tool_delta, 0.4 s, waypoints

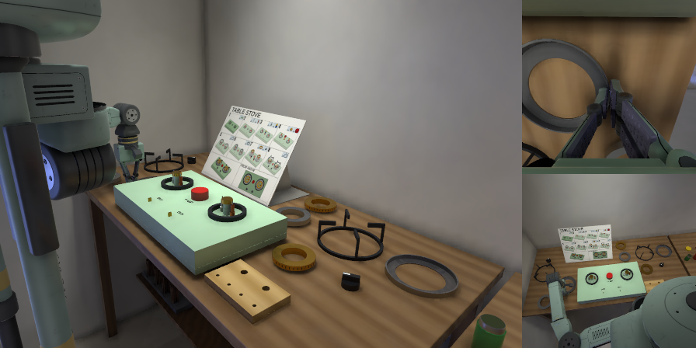R -436 425 1139, 0 100 0, -76 0 -65, 3. Base. Camera 445, 1 31 95, 100 -3 0

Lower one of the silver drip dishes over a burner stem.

R520500395500500500498 B500500500
